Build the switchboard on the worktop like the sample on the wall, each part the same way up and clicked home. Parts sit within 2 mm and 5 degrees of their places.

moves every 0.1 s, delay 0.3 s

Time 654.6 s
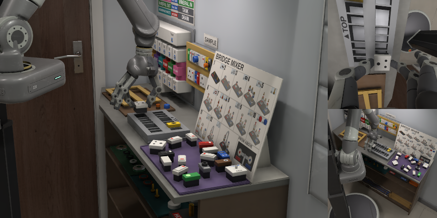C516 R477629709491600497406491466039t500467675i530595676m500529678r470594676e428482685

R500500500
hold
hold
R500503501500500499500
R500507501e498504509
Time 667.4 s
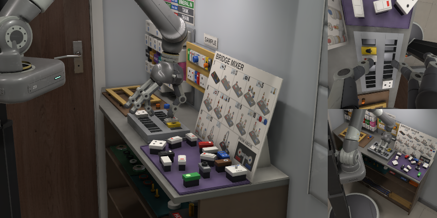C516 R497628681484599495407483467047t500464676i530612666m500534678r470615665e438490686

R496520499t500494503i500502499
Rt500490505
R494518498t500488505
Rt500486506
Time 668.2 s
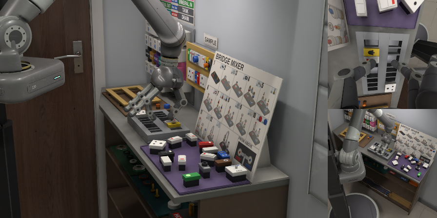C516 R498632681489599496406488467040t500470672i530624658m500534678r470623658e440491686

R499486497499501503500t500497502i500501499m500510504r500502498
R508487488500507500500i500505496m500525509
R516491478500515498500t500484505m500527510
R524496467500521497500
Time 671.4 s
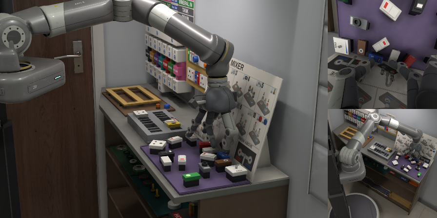C516 R541635620505599491451510586039t500467676i530624658m500529677r470624657e466537688

Rm500504502
hold
R499502500m500505502
hold
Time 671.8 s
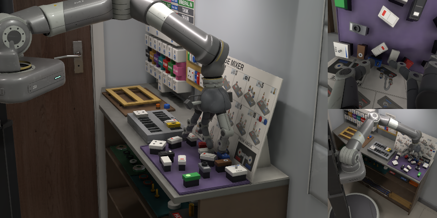C516 R538635619506599491451510586038t500467676i530624658m500528677r470624657e465536689

Rm500506502
hold
Rm500507502
R495502499
R491502498
R490502498m500507502
R491503498
R494503499
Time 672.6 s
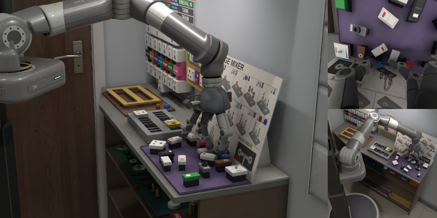C516 R537635619505599491451510586038t500467676i530624658m500529678r470624657e465535689

R497502500
R499494500
R499487500m500504501
R500489500m500499499
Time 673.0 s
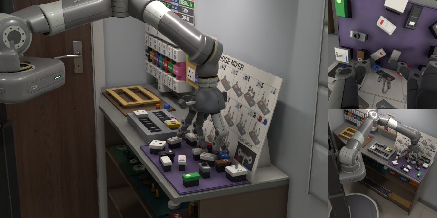C516 R533634618506599491451510586041t500467676i530624658m500531678r470624657e464534690

R500496500m500496499
Rm500496499
hold
R499498500500499500500t500495500m500503499
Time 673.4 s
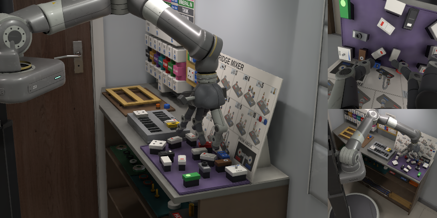C516 R533631618505599491451510586044t500467676i530624658m500535679r470624657e463532690

R498490501501493501500t500492500m500507500
R497484502501485501500m500507500
R496488503502474502500e497479492
R494496505503464503500e499478486
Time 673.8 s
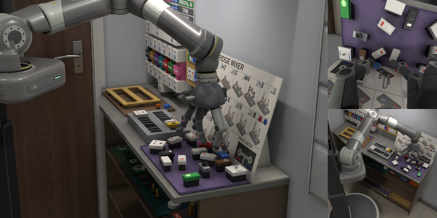C516 R533630618505599491450510586042t500466676i530624658m500532678r470624657e463531690

R494499505503460504500e499478484
R494499506503460504500
R494499506502460505500
R495502506501461505500
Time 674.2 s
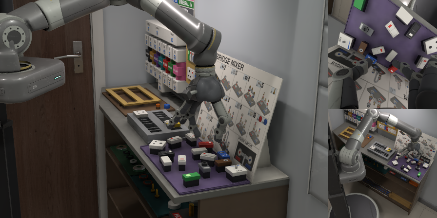C516 R531626619505600496422506562055t500460676i530624658m500538678r470624657e462522686

R496511505501468504500
R496520503500477503500
R498520502500488501500
R499515501500496500500
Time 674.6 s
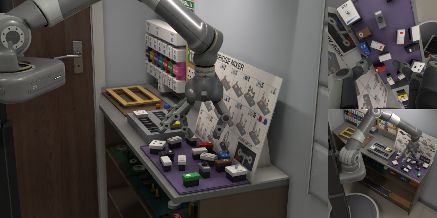C516 R529626621500600500401500512056t500459676i530624658m500539678r470624657e461514680

R499507499
hold
R500500500
hold
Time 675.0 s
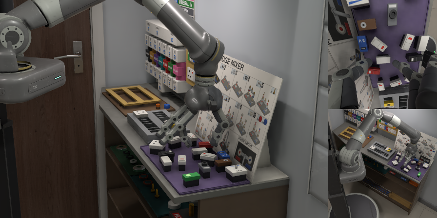C516 R527634623496600499402496483056t500459676i530624658m500539678r470624657e463517678

hold
hold
R498500502500495500500
R495500504500490500500
R496499503500492500500
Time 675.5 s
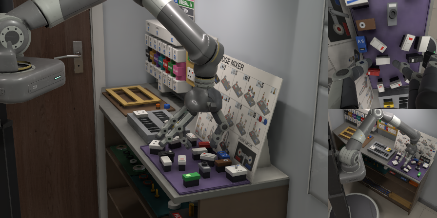C516 R527635623497600499402496483056t500459676i530624658m500539678r470624657e463517678

hold
hold
hold
hold
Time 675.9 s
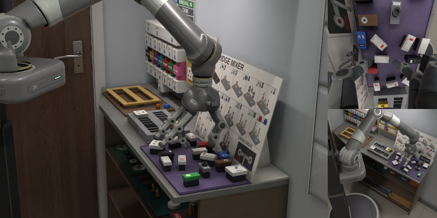C516 R526634624497600499404497473056t500459676i530624658m500539678r470624657e462515678

R500509500t500505500m500495500
R500517499
R500513499t500505500m500495500
R500504500t500505500m500495500
Rt500501500m500499500
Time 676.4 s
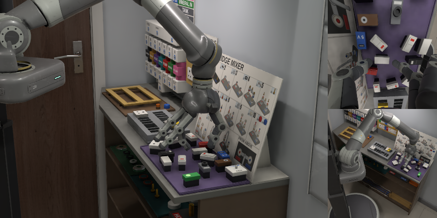C516 R526636624497600499404497473055t500460676i530624658m500538678r470624657e463516678

R499497501t500509498i500499500m500486496r500498502
R500483500t500522493i500496503m500467487r500495504
R499467502t500534486i500493505m500452476r500493506
R496462513t500531488i500494505m500456480r500492506
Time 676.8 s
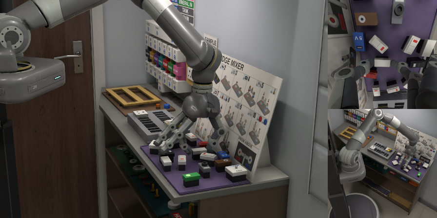C516 R526639624497600499404496473044t500465676i530623658m500532678r470624657e464518678

R491468526t500529490i500495503m500459482r500492506
R487482540500499501500t500526491i500497502m500462484r500492506
R484494549500498501500t500524492i500497502m500463485r500492505
R482500552500498500500t500523492i500493504m500465486r500492505e474494533
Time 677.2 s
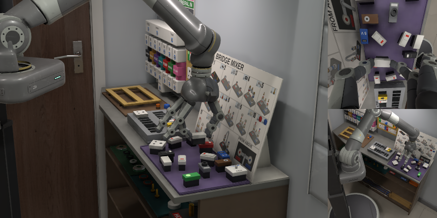C516 R525626628497600499404497473038t500468675i530612668m500529677r470616663e459510679

R482501553500498500500t500522493i500494503m500466487r500492505
R482500553500498501500m500467487r500492505
R482500552500498501500t500521493i500495503m500467488r500492504
R482500552i500493503m500468488r500492504
